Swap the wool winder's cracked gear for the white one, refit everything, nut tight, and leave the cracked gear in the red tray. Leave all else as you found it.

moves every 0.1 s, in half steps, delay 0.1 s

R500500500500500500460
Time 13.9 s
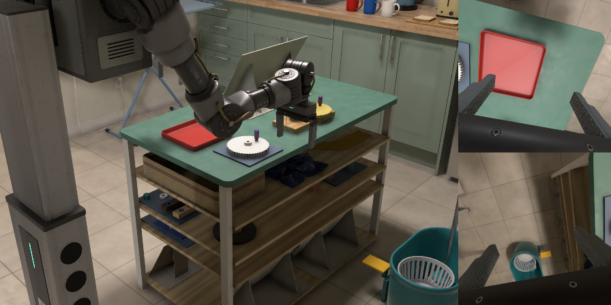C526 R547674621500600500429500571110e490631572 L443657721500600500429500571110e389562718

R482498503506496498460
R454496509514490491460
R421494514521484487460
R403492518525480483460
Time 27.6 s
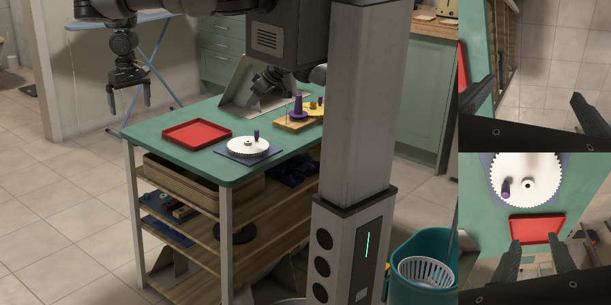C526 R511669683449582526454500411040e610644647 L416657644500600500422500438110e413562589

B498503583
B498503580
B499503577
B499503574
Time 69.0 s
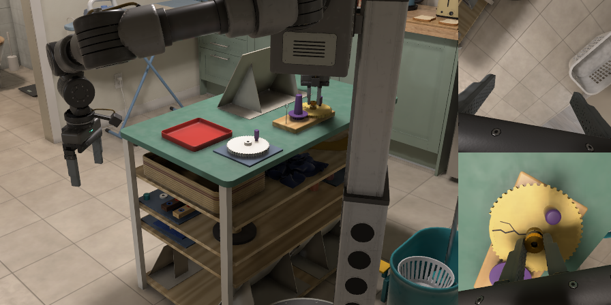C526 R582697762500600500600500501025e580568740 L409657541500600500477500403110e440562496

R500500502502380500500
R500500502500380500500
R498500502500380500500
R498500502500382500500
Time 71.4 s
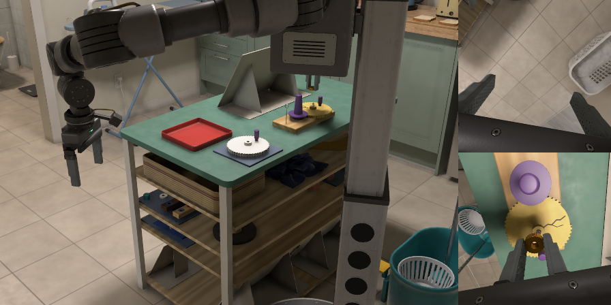C526 R578679757500600501426499567025e585549741 L409657541500600500477500403110e440562496

R457478418498506500500
R451486409498506500500
R447492407500506500500
R449500407500506500500
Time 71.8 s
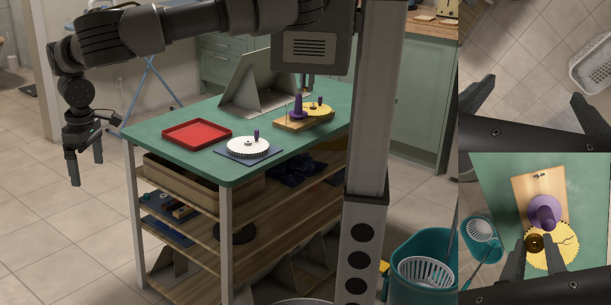C526 R570675741500600500428500570025e587545740 L410657541500600500477500403110e440562496

R451506411
R453516417500504500500
R458524422498506500500
R464534432
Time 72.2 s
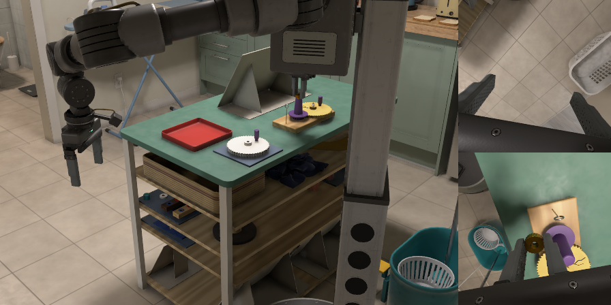C526 R561677725500600501431500572025e584549741 L409657541500600500477500403110e440562496

R469540442500504500500
R473550449500504500500
R478556457500504500500
R482562467500504500500
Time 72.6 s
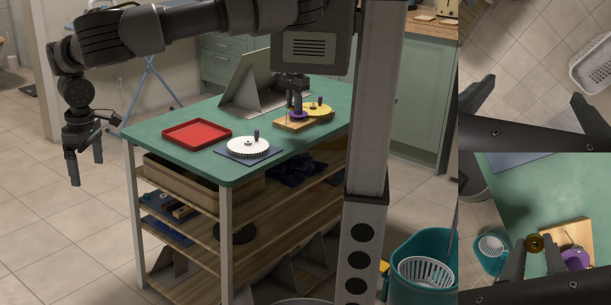C526 R555685714500600500433500574025e578561742 L409657541500600500477500403110e440562496

R487568475500504500500
R491576482500504500500
R493582488500504500500
R496576494500504500500
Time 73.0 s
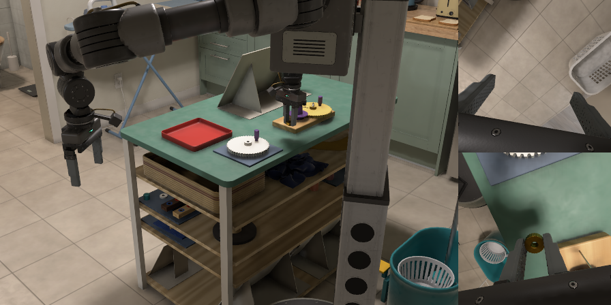C526 R552699709500600500435500576025e572574740 L409657541500600500477500403110e440562496

R500566498
R500548500
R502532500
R500516498
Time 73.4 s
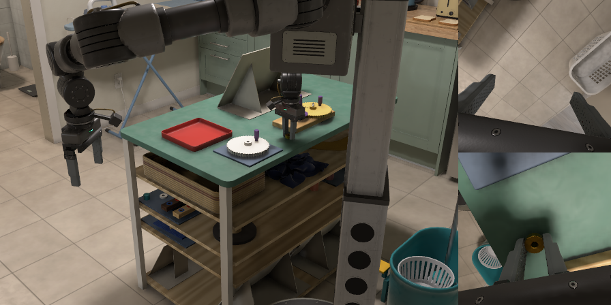C526 R552711709500600500436500577025e568585737 L409657541500600500477500403110e440562496

hold
hold
hold
R500504498500500500515
hold
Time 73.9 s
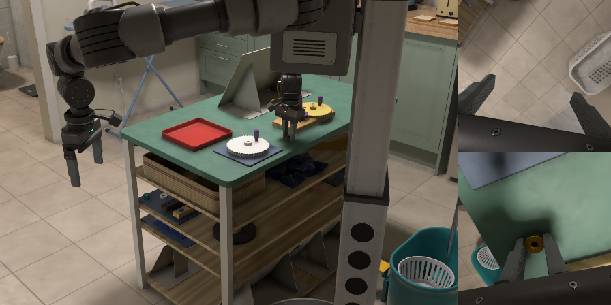C526 R552711709500600500436500577025e567586736 L409657541500600500477500403110e440562496

hold
hold
R500494500
R500470500500502500500
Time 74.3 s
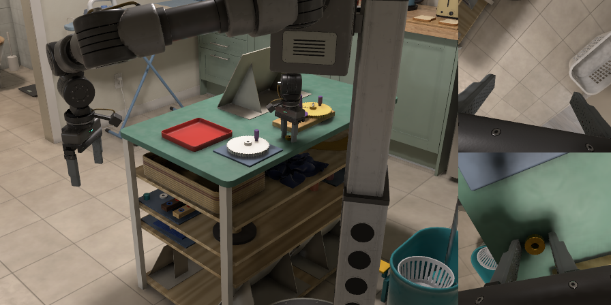C526 R552712709500600500436500577040e567587736 L409657541500600500477500403110e440562496

R500442502
R500414504500504500500
R502402504500506500500
R505400510500508500500
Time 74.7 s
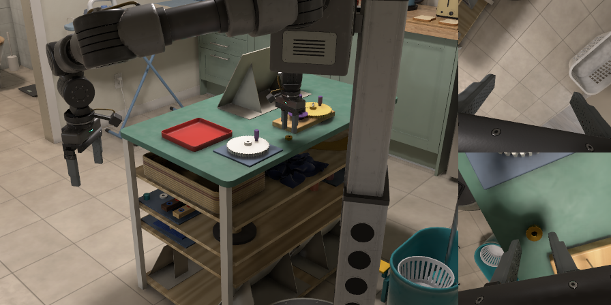C526 R552701709500600500438500578040e570579739 L409657541500600500477500403110e440562496

R505406514500508500500
R507416522500508500500
R510426528500506500500
R512438537500506500500
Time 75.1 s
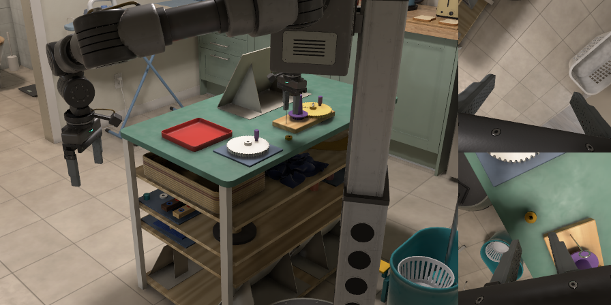C526 R553683712500600501442499581040e576564742 L409657541500600500477500403110e440562496

R514448541498504500500
R517458551498506500500
R521468561500506500500e532452494
R524482577500506500500e530466494
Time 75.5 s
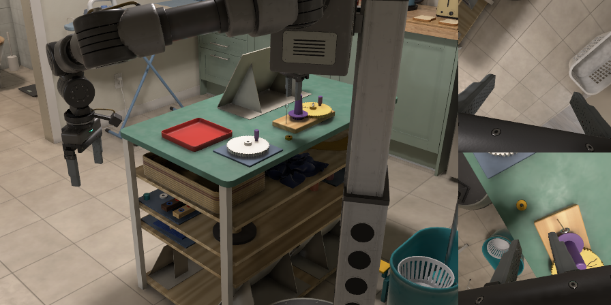C526 R556674720500600500445500583040e582552742 L409657541500600500477500403110e440562496

R529494587500506500500
R531504596500508500500
R533516592500508500500
R526526575500506500500
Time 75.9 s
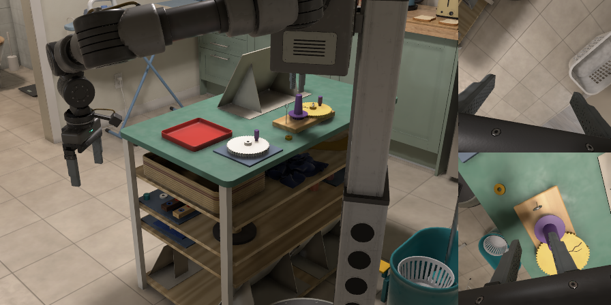C526 R561673737500600500448500586040e587546740 L410657541500600500477500403110e440562496

R519534551500504500500
R509526526
R503512510
hold
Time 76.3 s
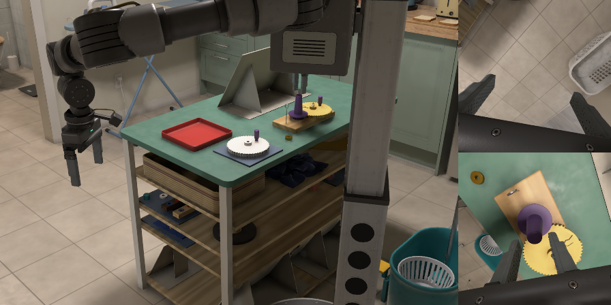C526 R565678746500600499451500587040e585549741 L409657541500600500477500403110e440562496

hold
hold
hold
R500518500
R500536500
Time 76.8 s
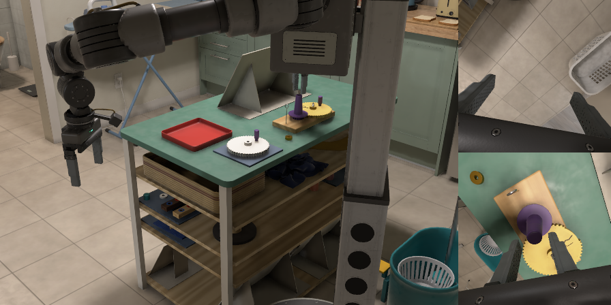C526 R565678746500600500451500587040e585549741 L409657541500600500477500403110e440562496

R500550498
R500550500
R500542500
R500530500
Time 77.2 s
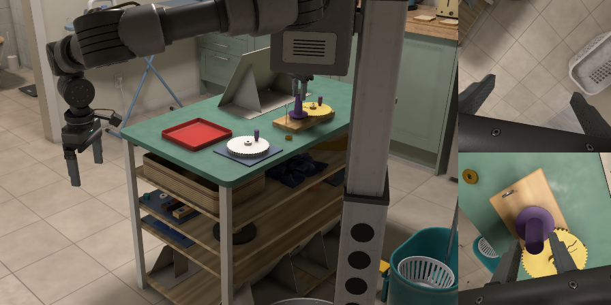C526 R564686746500600500451500587040e581556742 L409657541500600500477500403110e440562496

R500516500
hold
hold
hold
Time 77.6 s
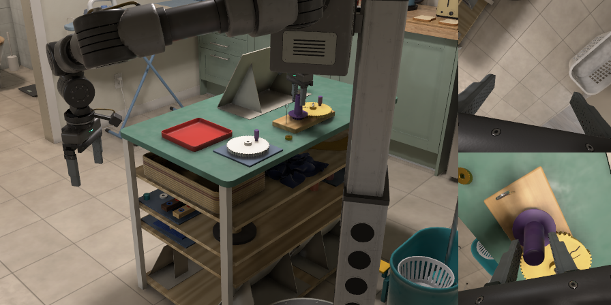C526 R564690746500600500451500587040e579559742 L409657541500600500477500403110e440562496

R500500500500500500460
hold
hold
hold
hold
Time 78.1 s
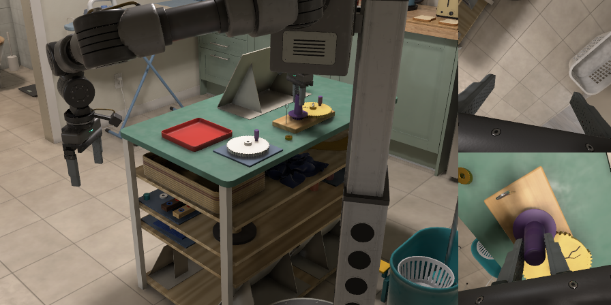C526 R564690746500600500451500587029e579559742 L409657541500600500477500403110e440562496

hold
R500488500
R500470500
R500442500
R500414500
